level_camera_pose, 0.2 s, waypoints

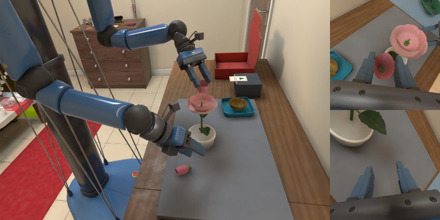R 46 503 483, 67 73 14, 69 -53 -49, 46. L 100 382 705, 34 65 -68, -89 0 -45, 39. Base. Camera 599, -5 57 82, 100 9 0
R512626371567573514569447451046 L525595426534565432411500455039 B500500500

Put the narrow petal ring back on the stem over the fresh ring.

R510626370564576515577440477046 L523587423528565429407500464036
